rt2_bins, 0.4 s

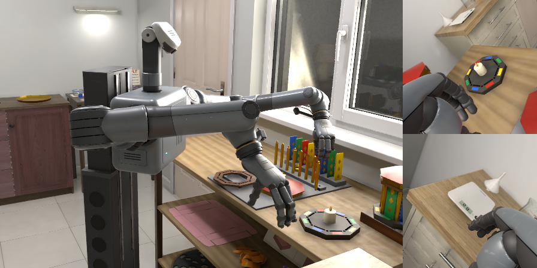R 500 -329 226, 0 0 -100, 85 -53 0, 96, tips 17 -13 122, 29 106 123, 6 107 125, -18 107 121. L 601 341 169, 1 -1 -100, -40 92 -1, 28, tips 17 -25 124, 26 -69 125, 6 -69 124, -13 -40 67. Base. Camera 601 -1248 665, -28 92 -27, 96 29 2

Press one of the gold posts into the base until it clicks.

0 128 128 128 128 128 128 0 128 128 128 128 128 128 128 128 128 128 128 128 125 146 118 128 128 131 179 128 128 128 128 128 128 128 128 128 128 128 128 128 128 128
